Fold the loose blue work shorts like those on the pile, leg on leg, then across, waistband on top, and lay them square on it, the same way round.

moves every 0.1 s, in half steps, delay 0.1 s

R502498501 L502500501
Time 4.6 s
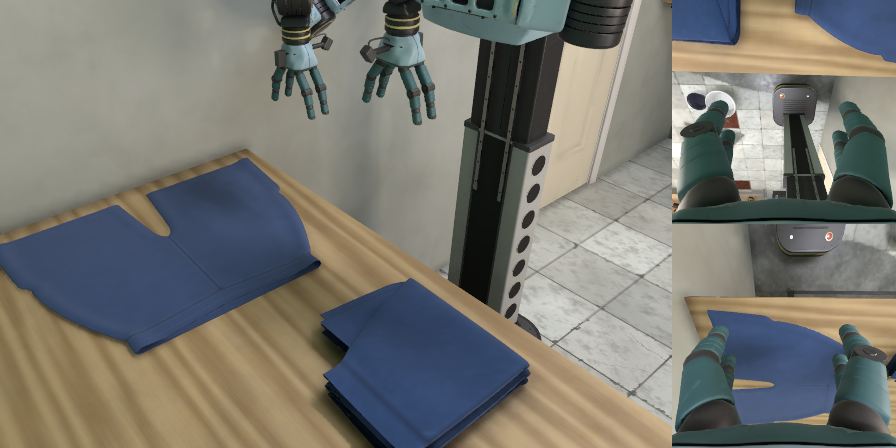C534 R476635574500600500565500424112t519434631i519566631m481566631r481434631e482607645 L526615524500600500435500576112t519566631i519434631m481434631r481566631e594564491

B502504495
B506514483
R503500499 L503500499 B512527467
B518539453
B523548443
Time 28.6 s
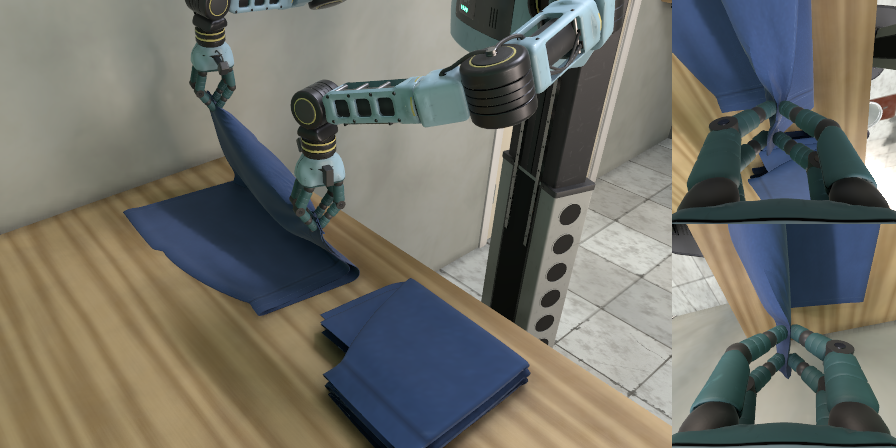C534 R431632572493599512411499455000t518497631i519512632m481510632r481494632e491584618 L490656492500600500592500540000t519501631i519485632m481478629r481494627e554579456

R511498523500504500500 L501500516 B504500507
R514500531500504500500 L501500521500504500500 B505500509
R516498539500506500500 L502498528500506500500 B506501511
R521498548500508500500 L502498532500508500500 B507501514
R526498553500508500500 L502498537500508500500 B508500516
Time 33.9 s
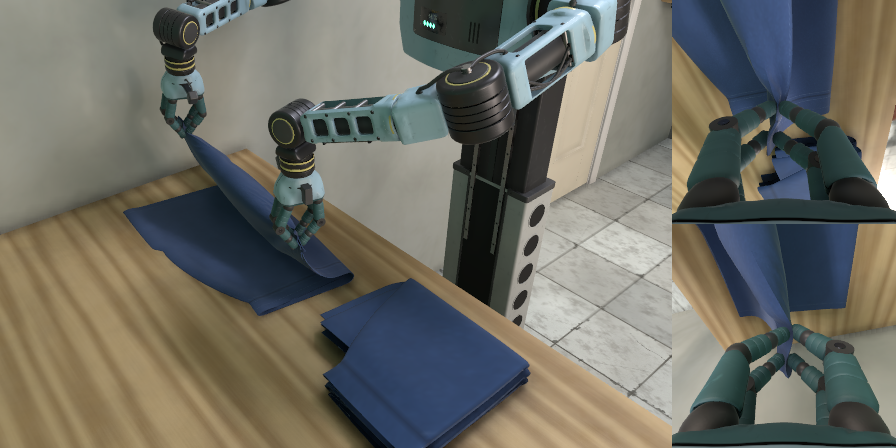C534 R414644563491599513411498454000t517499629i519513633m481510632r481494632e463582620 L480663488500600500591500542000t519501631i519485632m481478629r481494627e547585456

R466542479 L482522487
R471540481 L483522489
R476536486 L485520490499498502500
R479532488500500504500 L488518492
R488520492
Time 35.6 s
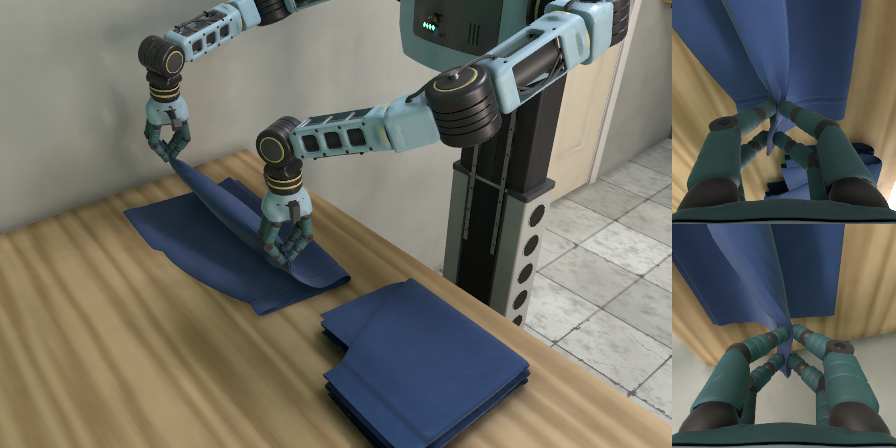C534 R406655558489598513411496454000t517499629i519513633m481510632r481494632e460590610 L475669485500600500590500543000t519501631i519485632m481478629r481494627e544588461

Re497526501 Le501520489
Re497532501 Le501522489
Re497536501 Le502524487
Re495538502 Le502528487
Re495540502 Le501530489
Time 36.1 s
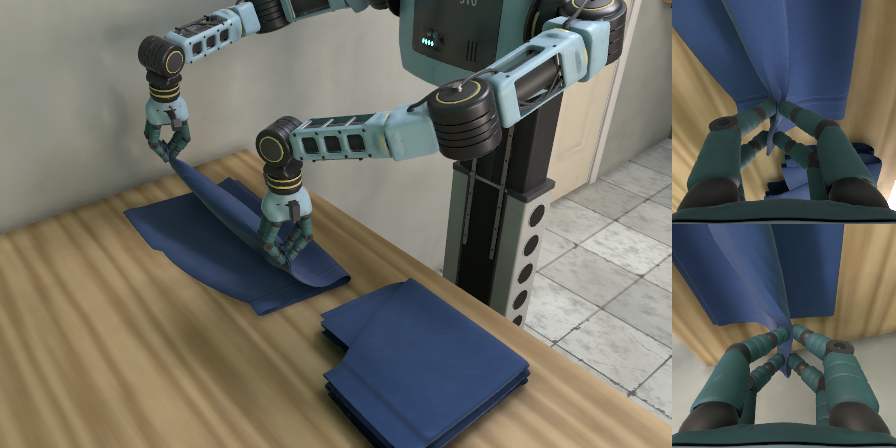C534 R406655558489598513411496454000t517499629i519513633m481510632r481494632e460595611 L475669485500600500590500543000t519501631i519485632m481478629r481494627e544592458

Re496542500 Le501530489
Re496544498 Le501530489
Re495542497 Le500530491
Re495540497 Le499530493
Re495538496 L504500500e500528496
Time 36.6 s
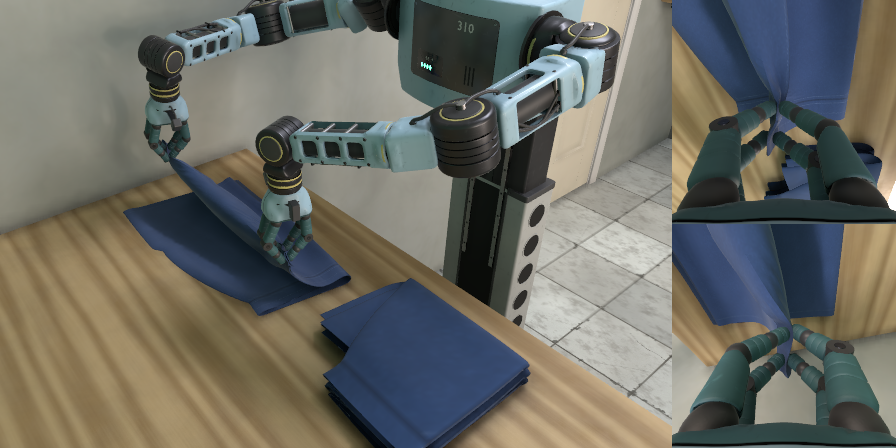C534 R406655558489598513412496454000t517499629i519513633m481510632r481494632e459603612 L475669485500600500590500543000t519501631i519485632m481478629r481494627e545598456

R504498502e495536496 Le500524496
Re496530494
R504500502e496526494 Le498518499
Re499518497 L503500499
R503500499
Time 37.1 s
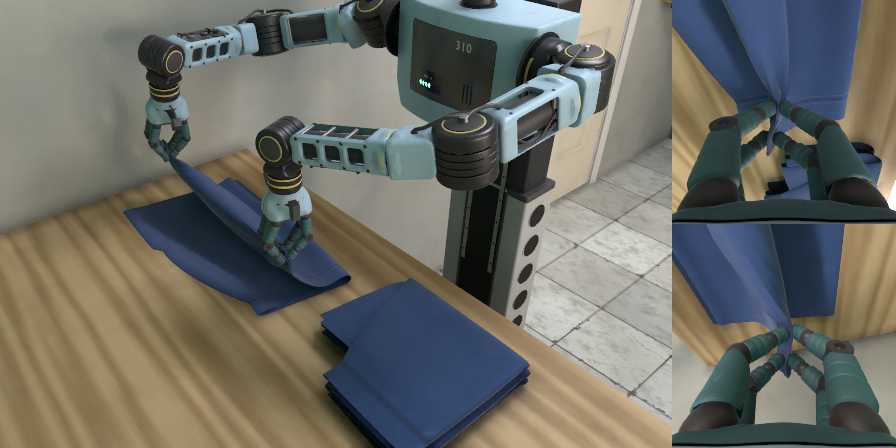C534 R406655558489598513411496454000t517499629i519513633m481510632r481494632e458609612 L475669485500600500590500543000t519501631i519485632m481478629r481494627e545602454

hold
hold
hold
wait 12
R497508496 L501502498
R491518491499500502500 L495508496
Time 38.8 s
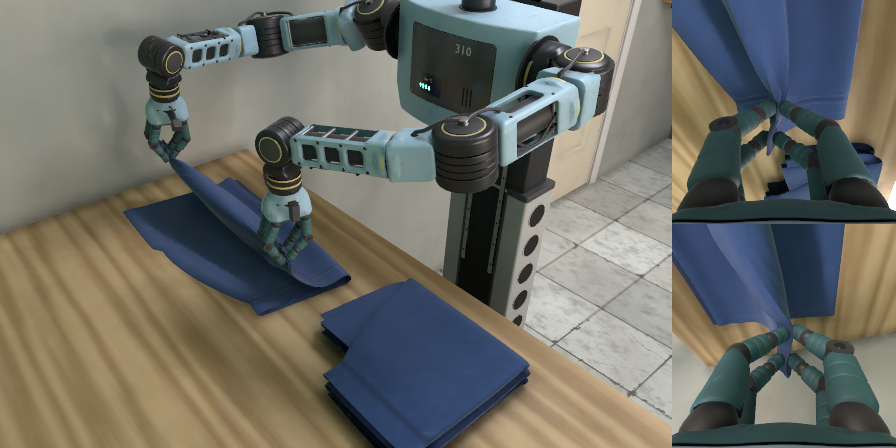C534 R406655558489598513411496454000t517499629i519513633m481510632r481494632e458610611 L475669485500600500590500543000t519501631i519485632m481478629r481494627e545604454

R483528485 L491514491
R477534482499498502500 L487516489
R477540480499498502500 L487520489500498500500
R474544481 L486522489
R474548481498498504500 L486522489
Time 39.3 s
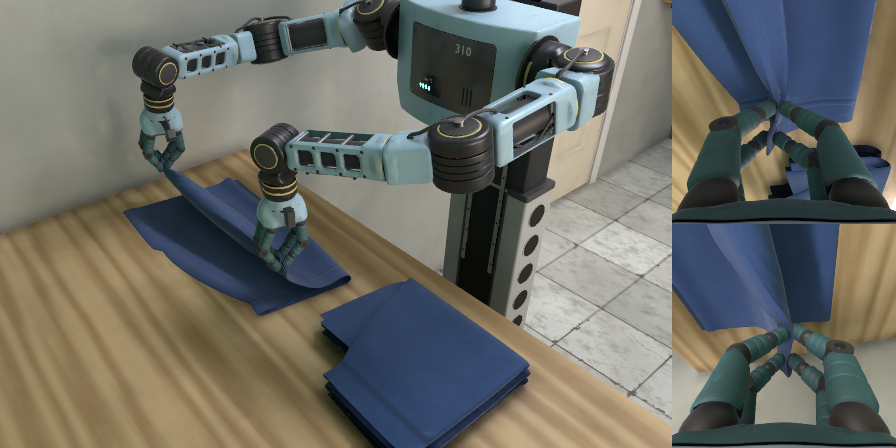C534 R402661555488599513412496453000t517499629i519513633m481510632r481494632e457613607 L473672483500600500590500543000t519501631i519485632m481478629r481494627e544605456

R474550481 L486524489
R476550481 L487524489502498501500
R477550482498500504500 L487526489
R479550483 L487524489
R481548484496498503500 L489524490499498502500
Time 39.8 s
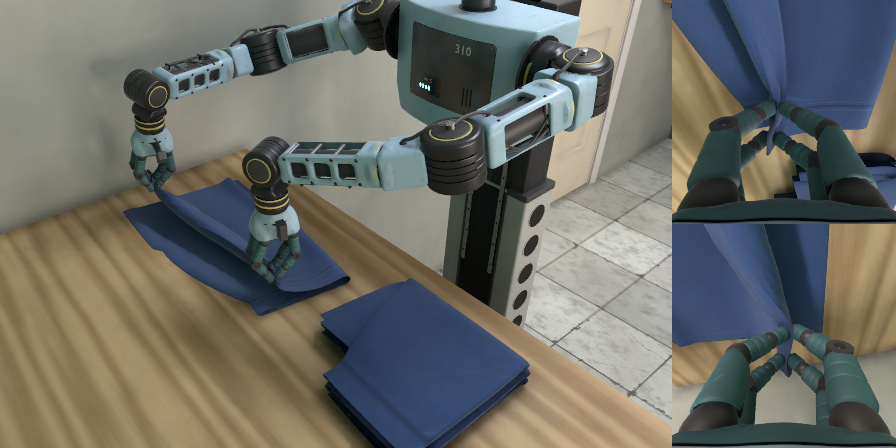C534 R396671551487598512412494453000t517499629i519513633m481510632r481494632e457616600 L469677481501600500589499545000t519501631i519485632m481478629r481494627e542608459

R482544487 L491524491
R486540489 L492522494
R489536490 L495518493
R492530494498500504500 L496516494
hold
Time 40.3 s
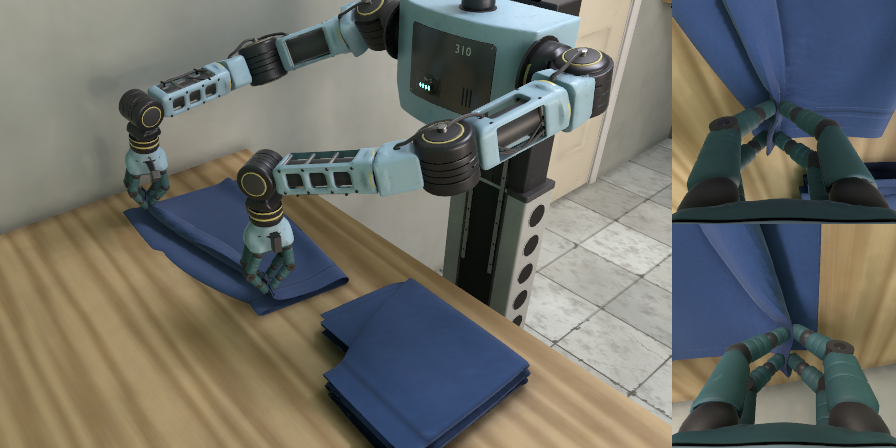C534 R392680549487599510412493452000t517499629i519513633m481510632r481494632e457619594 L467682479500600500589500546000t519501631i519485632m481478629r481494627e540610463

L501504498500498500500
R503502499
hold
hold
hold
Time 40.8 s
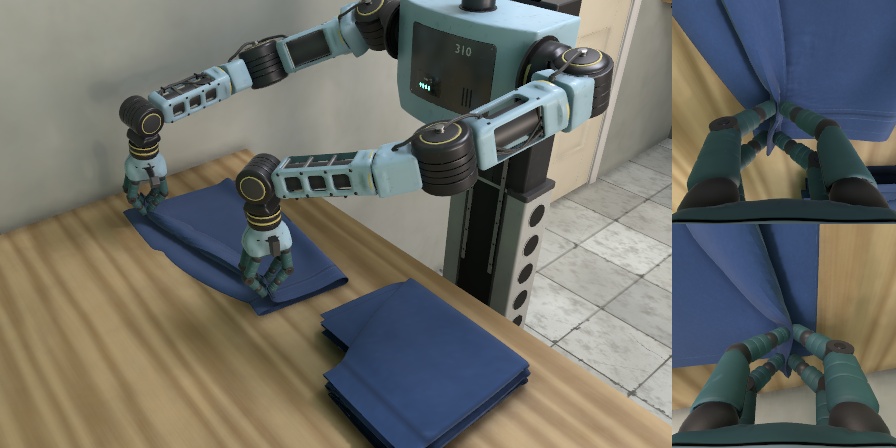C534 R391683548485598510413492452000t517499629i519513633m481510632r481494632e457620593 L466683479500600500589500546000t519501631i519485632m481478629r481494627e540611464

hold
hold
R503496499
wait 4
R501498498t502528479i500452460m500455462r500544460 L501500498499500502500t500470477i500546464
R497498496t501517488i500462473m500465475r500533474 L497500496t500481485i500537476m500531485r500480482
R494498495t501494499i500488492m500491493r500505493 L495500493500500504500t500505497i500512493m500513497r500507499
R492498494499498502500t501478502i500510498m500513499r500483499 L493500492t500522500i500492499m500498502r500528504
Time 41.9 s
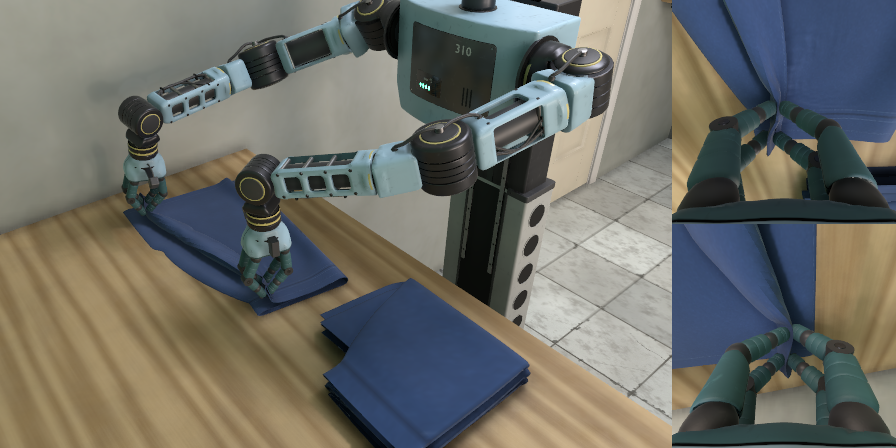C534 R391683548486598510413492452000t517499629i519513633m481510632r481494632e457620593 L465683479500600500589500546000t519502631i519486631m481479629r481495627e539611464

R492498494t502475502i500514498m500517500r500480499 L493500492t500524501i500487500m500494502r500531504
R492498494497500501500t501477501i500517500m500520501r500478500 L492500494498500504500t500522501i500483501r500529503
R493498492497500501500t501491500i500509500m500510500r500489500 L492498494t500508500i500491501m500495501r500513501
R493498492t500499500i500503500m500503500r500497500 L492498494498500504500t500501500r500503500
R493498492t500503500m500499500 L493498492500500504500
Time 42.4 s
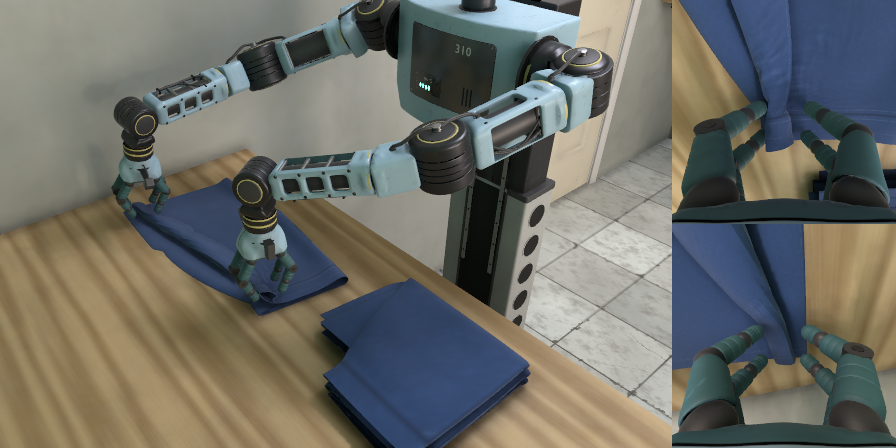C534 R388683546485599508413491452039t519472631i519526631m481527631r481473631e457620590 L463684477498600500589502546038t519528631i519474631m481475631r481528631e539611466

R492498494499500502500 L494500495i500501500
R493498492498500504500 L494500495500500504500t500499500
R492498494 L494500495
R492498494497500501500 L492498494498500504500
R494498495497500501500 L492498494
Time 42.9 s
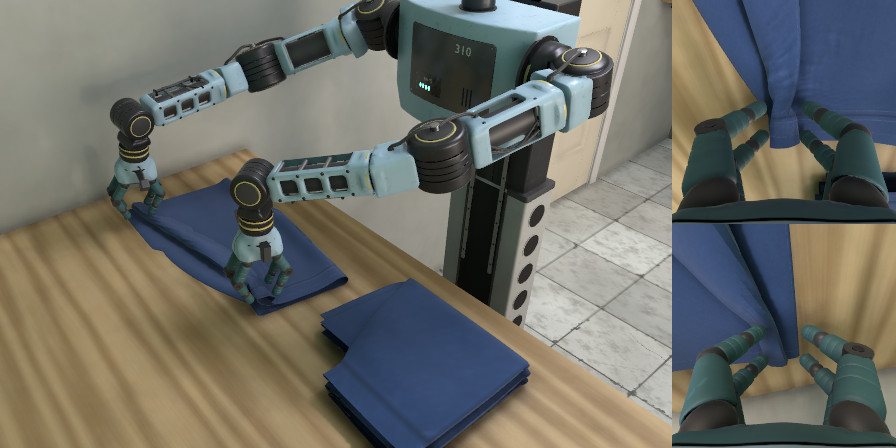C534 R386683545484598507413490452036t519474631i519526631m481526631r481474631e456620587 L461684476496600500588504546035t519526631i519474631m481475631r481526631e538611467

R495498493 L493498492498500504500
R494498495 L495500493500500504500
R495498496499500502500
L501498498
hold
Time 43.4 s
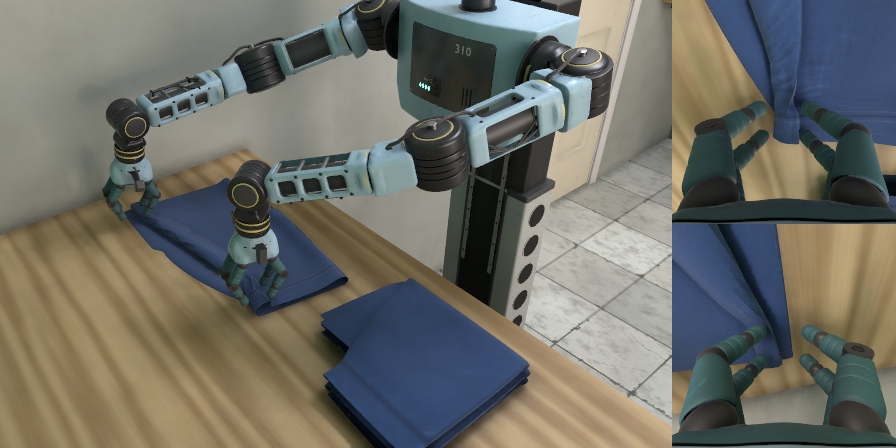C534 R384684543484598506413489452036t519474631i519526631m481526631r481474631e456619583 L459684475493600499588506546035t519526631i519474631m481475631r481526631e537611468

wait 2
R501496498499500502500 L501498498499500502500
R497496496498500504500 L497498496498500504500
R495496493497498505500 L494496495496500507500
R493496492496498507500 L492496494496500509500
R491494491496498509500 L490494493496500509500
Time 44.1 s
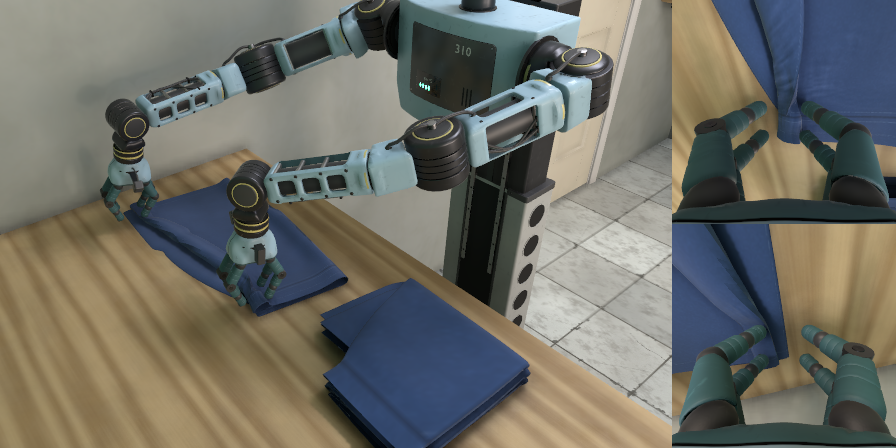C534 R383683543482598505413486452036t519474631i519526631m481526631r481474631e456619583 L458684474491600498588509546035t519526631i519474631m481475631r481526631e537611469

R489494490496498509500 L489494490495500511500
R487494489495498511500 L487494489495500511500
R487494489495498511500 L486494489497500512500
R486494489495498511500 L485496490497500512500
R486492489495500511500 L485496490496500513500
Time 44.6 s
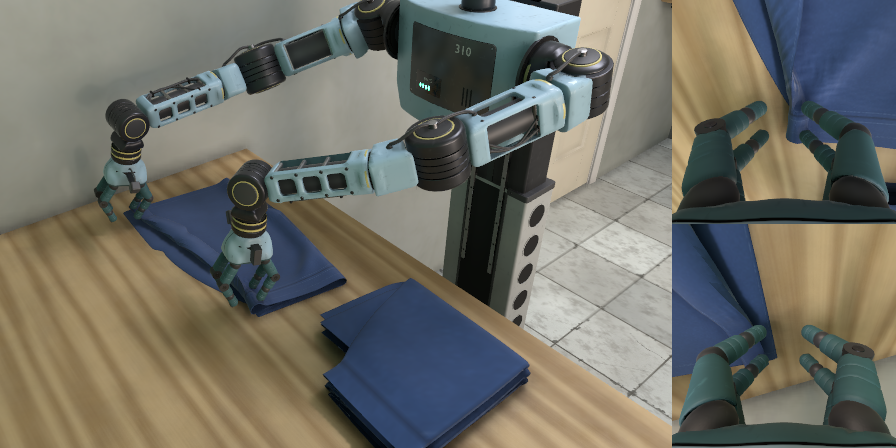C534 R380683540475597502415479451036t519474631i519526631m481526631r481474631e456619583 L454683472484599495587516546035t519526631i519474631m481475631r481526631e538611468

R486492487495500511500 L485496490494500513500
R488494488496498509500 L487494489494500513500
R489494490496498509500 L487494491495500511500
R491494491496498509500 L488494492496500509500
R491494491 L490496493496500509500
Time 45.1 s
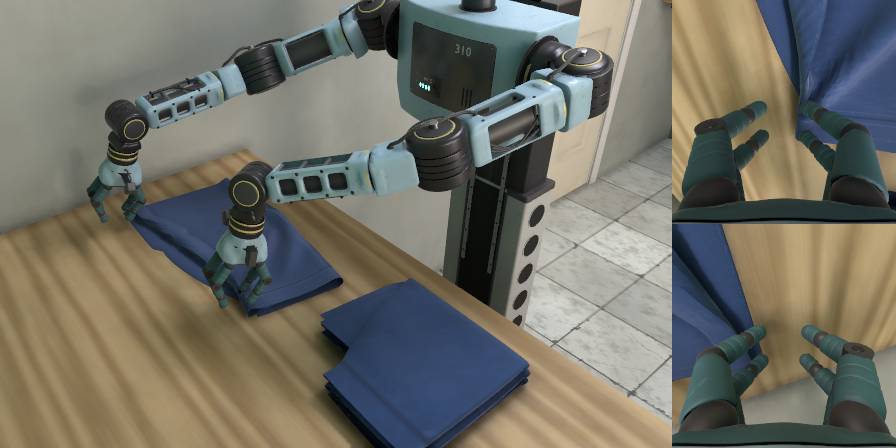C534 R376682538470595498417473451036t519474631i519526631m481526631r481474631e456619581 L450682470477597492586525545035t519526631i519474631m481475631r481526631e538610467

R493496492498500508500 L492496494r500499500
L497498496499500506500
L501498498
hold
hold
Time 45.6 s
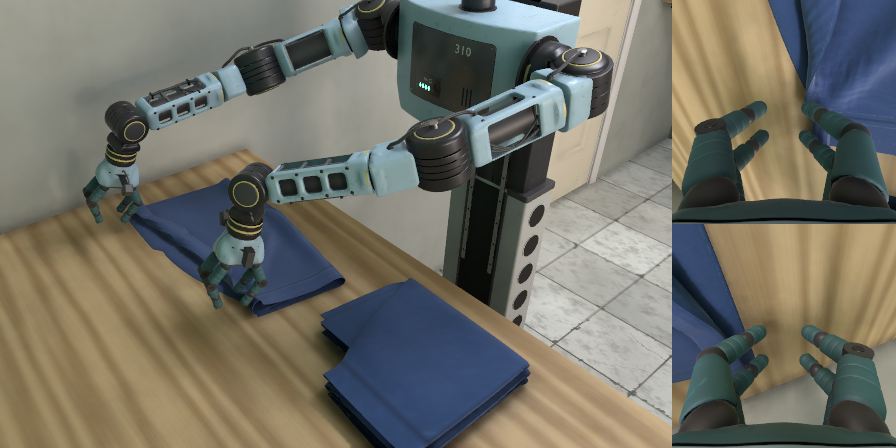C534 R374682537466594497418469451036t519474631i519526631m481526631r481474631e457619581 L448682469473596490585529545035t519526631i519474631m481475631r481525631e538610467

hold
hold
R506488501498498499500
R508480502
R513474502496498498500
R517470502497498496500
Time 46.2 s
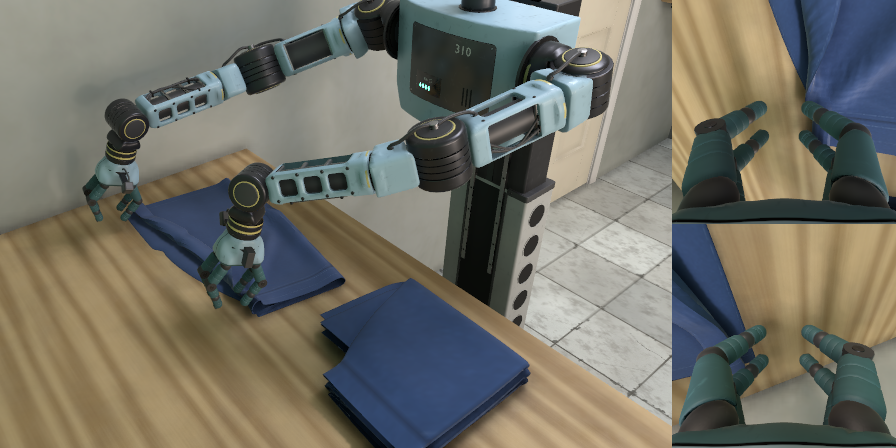C534 R375680537466594496419469451036t519474631i519526631m481526631r481474631e456619582 L448682469473596490585529545035t519526631i519474631m481475631r481525631e538610467

R526472502497496496500
R532472498497496496500
R542478496497496496500
R553482492498496495500
R570488490496496494500e502502546
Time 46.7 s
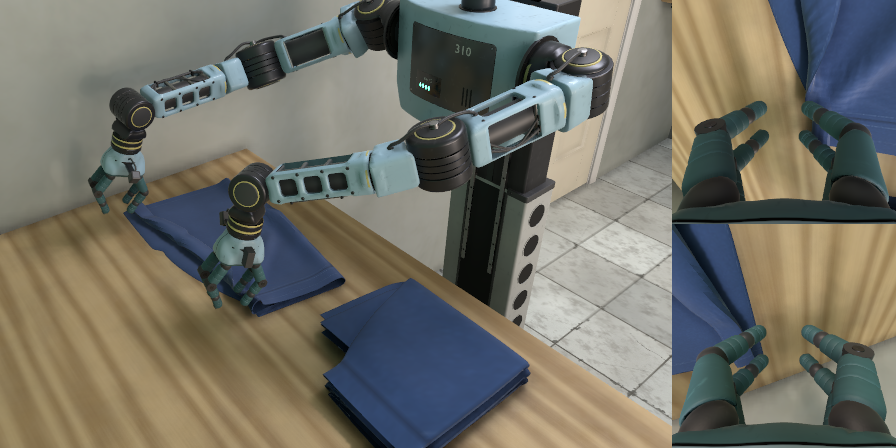C534 R380675536468595494419470450036t519474631i519526631m481526631r481474631e456619588 L448682469473596490585529545035t519526631i519474631m481475631r481525631e538610467

R585490486496496494500
R599496484496496494500
R611500483496496494500
R624510483496496494500
R631520482496496494500
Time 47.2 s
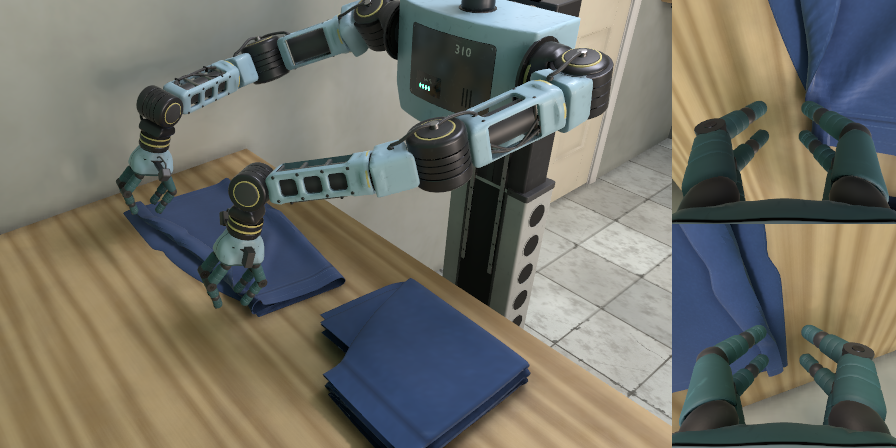C534 R397674533471595491420471448036t519474631i519526631m481526631r481474631e458620599 L448682469473596490585529545035t519526631i519474631m481475631r481525631e538611467

R614528485496496494500
R587532487496496494500
R554532491496496494500
R529530494496496494500
R513526495498496495500
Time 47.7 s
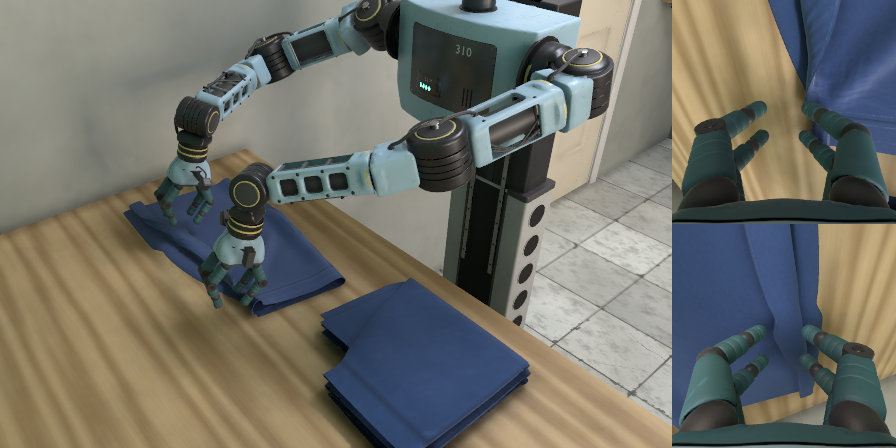C534 R415680530475596488420472447036t519474631i519526631m481526631r481474631e461622607 L448682469473596490585529545035t519526631i519474631m481475631r481525631e538611467

R508522497498496495500
R505520498
R503518499497498496500
hold
hold
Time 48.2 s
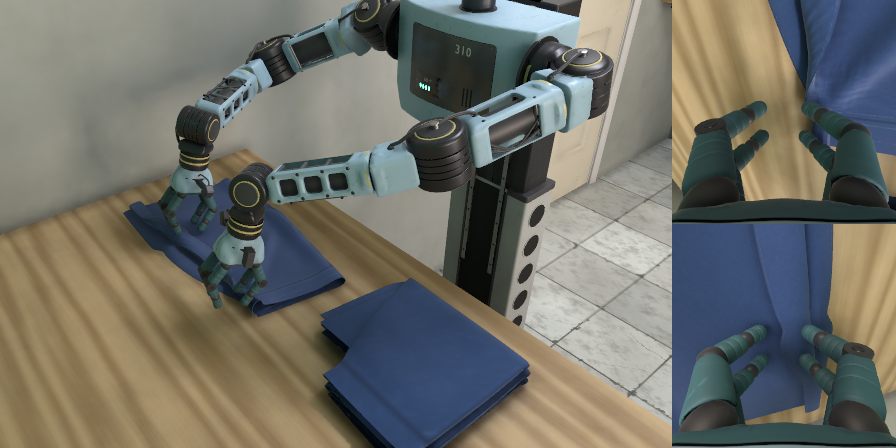C534 R416685530478597486420474445036t519474631i519526631m481526631r481474631e461624606 L448682469473596490585529545035t519526631i519474631m481475631r481525631e538611467

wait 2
R503500499
R499500497
R497500496
R495500493
R491500491
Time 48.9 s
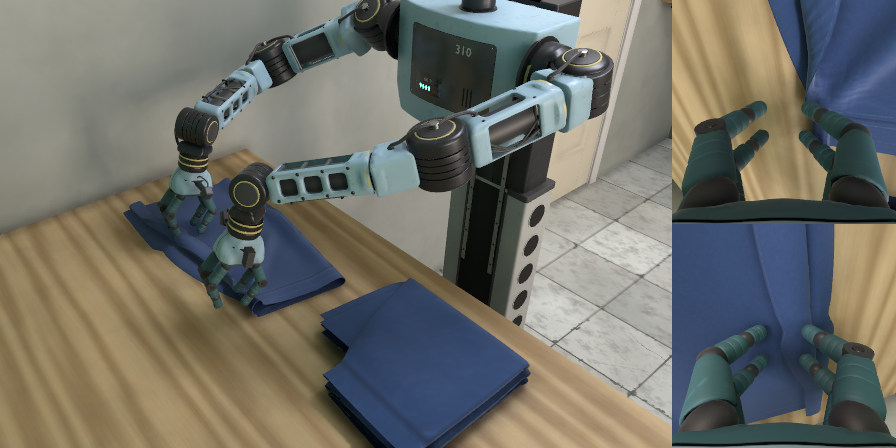C534 R416686529479597485420474446036t519474631i519526631m481526631r481474631e461624606 L448682469473596490585529545035t519526631i519474631m481475631r481525631e538611467

R487500489
R482498487
R479498483
R476498481
R476498481
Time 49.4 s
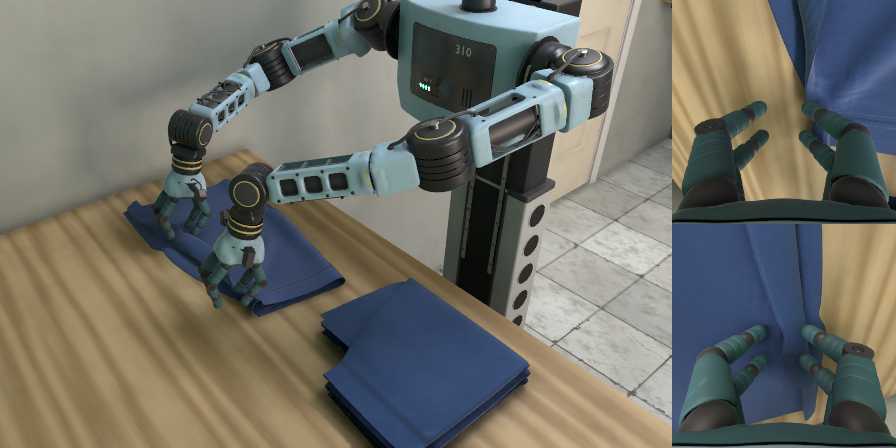C534 R413686527479597485420474445036t519474631i519526631m481526631r481474631e461625602 L448682469472596490585529545035t519526631i519474631m481475631r481525631e538611467

R476498481
R477496482
R481496484
R483496485
hold
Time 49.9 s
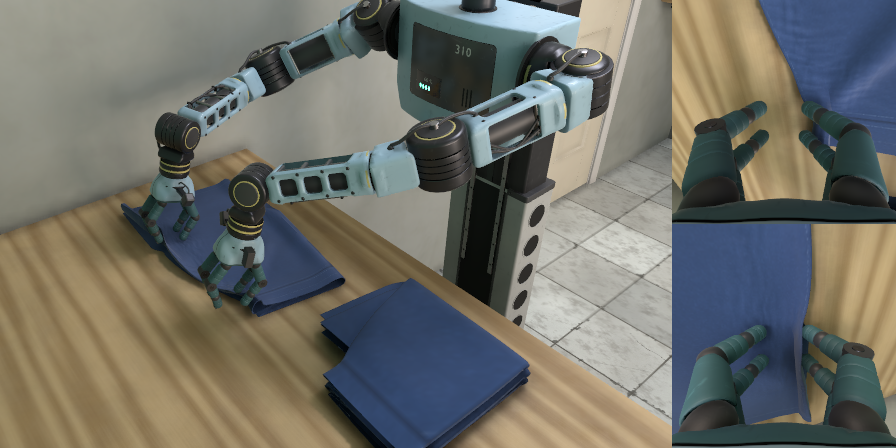C534 R407686523479597486420475445036t519474631i519526631m481526631r481474631e460626596 L448682469473596490585529545035t519526631i519474631m481475631r481525631e538611467

hold
hold
hold
R495496496t500493500i500506500m500506500r500494500 L501496498501500498500t500506500i500494500m500493500r500507500
R489496490t500483500i500517500m500517500r500483500 L500496496501498498500t500517500i500483500m500482500r500518500
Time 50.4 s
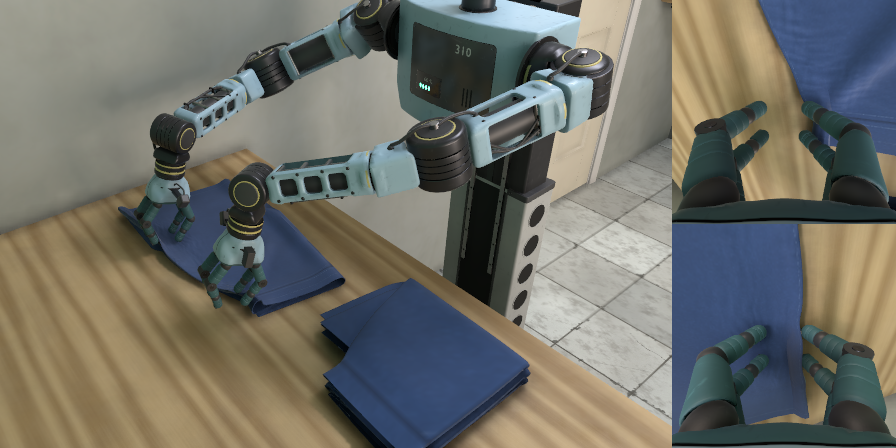C534 R406686522479597485420474445036t519474631i519526631m481526631r481474631e459626594 L448682469473596490585529545035t519526631i519474631m481474631r481525631e538611467

R485494486501500498500 L496494494502496496500i500483500
R481494484i500512500r500488500 L496490494502496496500m500488500r500512500
R483492485504500497500t500495500r500493500 L496486494503496495500
R483488485t500497500 L500480496503496495500
R485480486503500499500 L501474498503494495500
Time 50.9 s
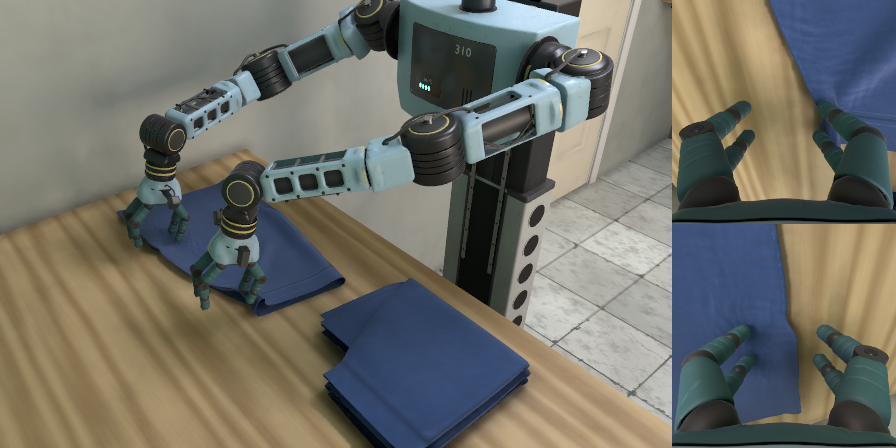C534 R402685520480597486420476445069t519457631i519542631m481542631r481457631e459625589 L447681468476597491584526547069t519542631i519458631m481458631r481542631e536610471

R486470487501500498500t499500500r500500501 L504468500503494495500
R494460490502500496500t500501500r500501500 L508458502503494495500
R499452493r500501500 L512450503504494493500
R507446495504500497500 L522442509504494493500
R515442496e490476497 L533436514504494493500
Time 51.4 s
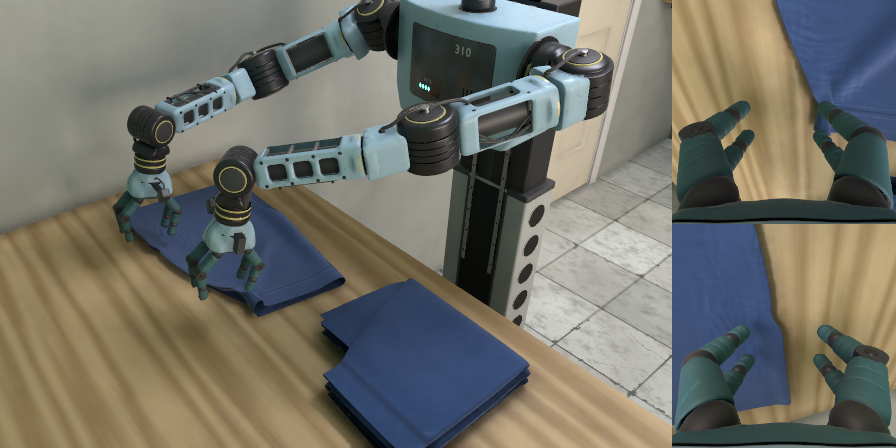C534 R400678517482598488419478445070t519457631i519543631m481543631r481457631e458623585 L447674468480598492583521551069t519542631i519457631m481457631r481543631e534607474

R522440500504500497500 L542432518505494494500
R526440502 L548432519505496494500
R530442508502500496500 L548438519505496494500
R533446510502500496500 L548444521503496495500
R534450512502500496500 L544450519503496495500
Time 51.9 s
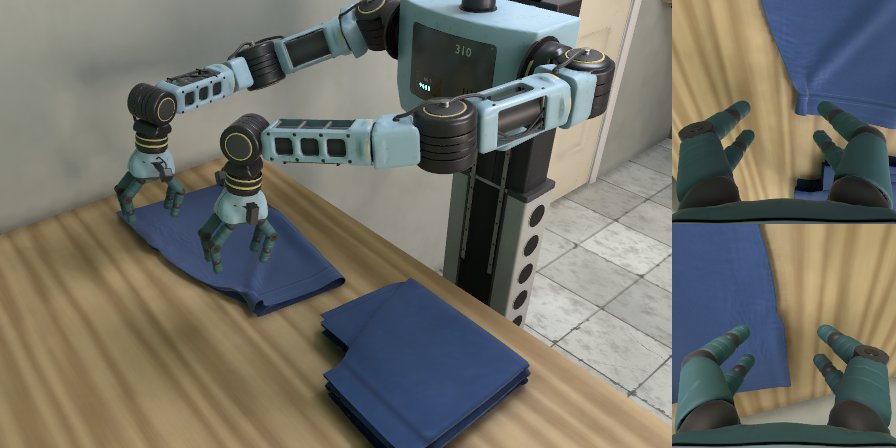C534 R404667518484598489419481444070t519457631i519543631m481543631r481457631e456619586 L455661471484599495582516554069t519542631i519457631m481457631r481543631e539600463

R532458511 L540458518503496495500
R522470509 L529472510
L517484506
hold
hold
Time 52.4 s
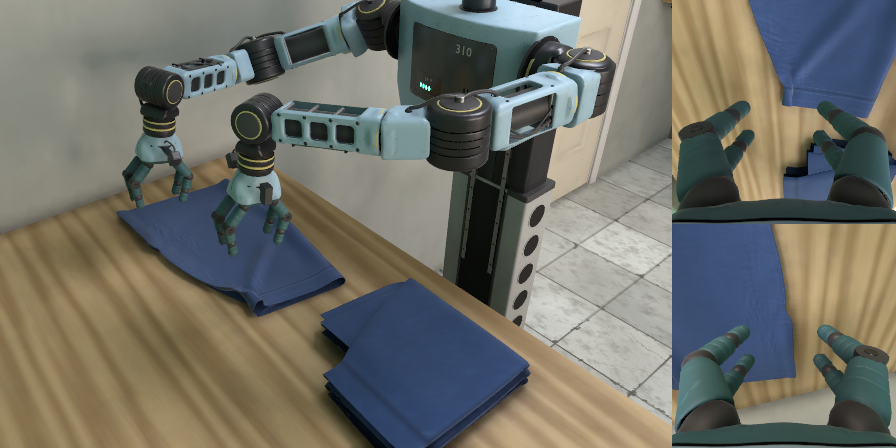C534 R408660519485598490419482444070t519457631i519543631m481543631r481457631e456617590 L460654474487599495582514556069t519542631i519457631m481457631r481543631e542597457

hold
R504498500 B500499501
B499493505
L504500500 B497482512
B496469521
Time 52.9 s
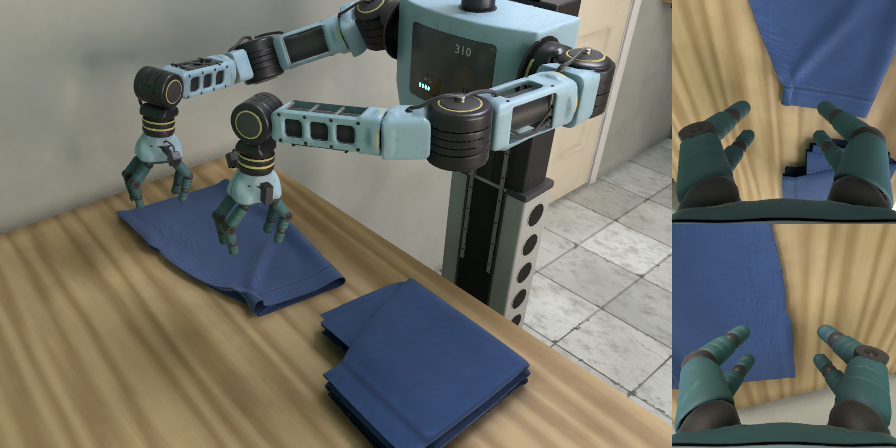C534 R408660519485598490420482443070t519457631i519543631m481543631r481457631e455617590 L460654474487599496581513557069t519542631i519457631m481457631r481543631e542596458

B494458528
B493451533
B493448536
B494448536
B494452533
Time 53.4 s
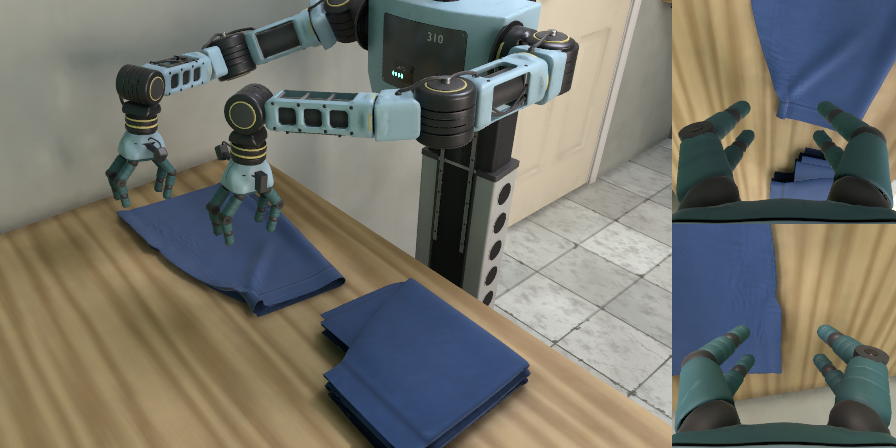C534 R399660521487598488427482435070t519457631i519543631m481543631r481457631e439617596 L456654483488599494574513566069t519542631i519457631m481457631r481543631e540596474

B495460528
B496470521
B497482512
hold
hold
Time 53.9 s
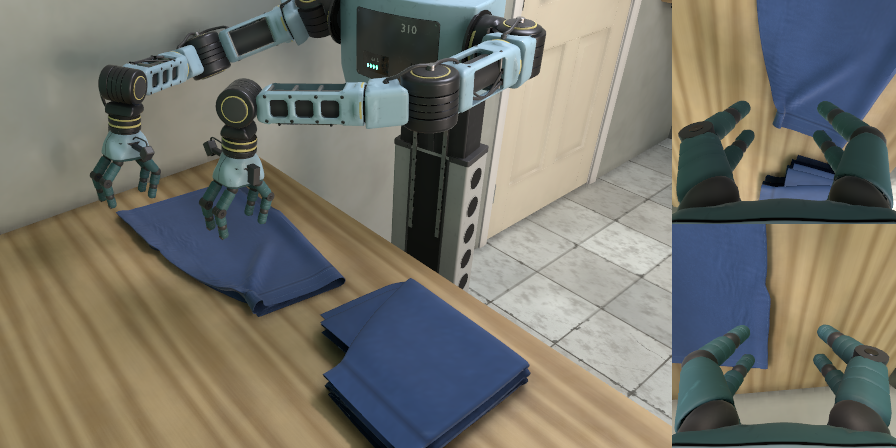C534 R392661521488598487432482429070t519457631i519543631m481543631r481457631e424617600 L452655488488599493568513572069t519542631i519457631m481457631r481543631e537597487

hold
hold
hold
hold
hold
